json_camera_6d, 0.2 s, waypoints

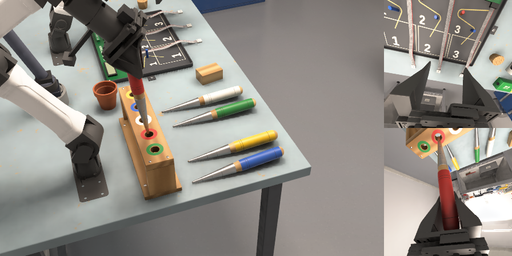R -113 -119 987, 71 51 48, -3 -67 74, 27. L -126 -442 1596, 5 75 66, -33 -61 72, 75. Camera 1650, -4 -75 -66
{"right": {"position": [-0.113, -0.119, 0.987], "rotation": [-0.699, 0.541, 0.467, -0.025, -0.672, 0.740], "gripper": 0.027}, "left": {"position": [-0.126, -0.442, 1.596], "rotation": [-0.942, 0.253, -0.222, -0.333, -0.607, 0.721], "gripper": 0.075}}

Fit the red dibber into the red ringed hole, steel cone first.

{"right": {"position": [-0.108, -0.106, 0.999], "rotation": [-0.713, 0.530, 0.460, -0.023, -0.673, 0.740], "gripper": 0.016}, "left": {"position": [-0.127, -0.442, 1.596], "rotation": [-0.942, 0.252, -0.222, -0.332, -0.607, 0.721], "gripper": 0.075}}
